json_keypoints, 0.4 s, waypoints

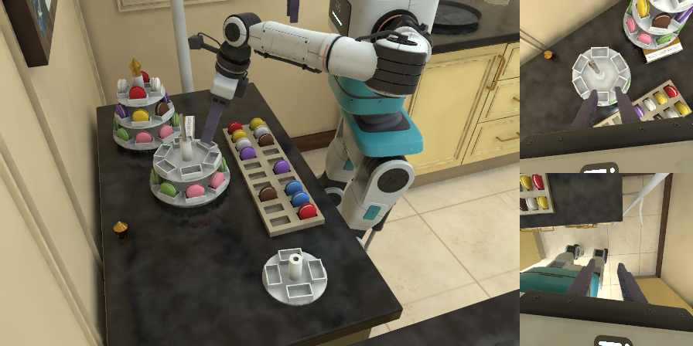R 240 -179 249, 0 0 -100, 0 -100 0, 50. L 510 301 157, 33 -7 -94, -21 -98 0, 39. Base. Camera 472 1120 707, -7 -76 -64, -99 10 -1
{"right": {"points": [239.8, -179.6, 368.9, 239.9, -144.2, 249.0, 239.8, -214.2, 248.8]}, "left": {"points": [470.2, 309.7, 269.6, 504.0, 272.7, 156.7, 516.2, 330.2, 156.8]}, "base": [0.0, 0.0, 0.000]}

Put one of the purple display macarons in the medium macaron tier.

{"right": {"points": [240.0, -179.6, 368.7, 240.2, -144.2, 248.8, 240.1, -214.2, 248.6]}, "left": {"points": [376.8, 213.7, 183.7, 418.5, 196.5, 69.6, 408.0, 246.7, 69.7]}}
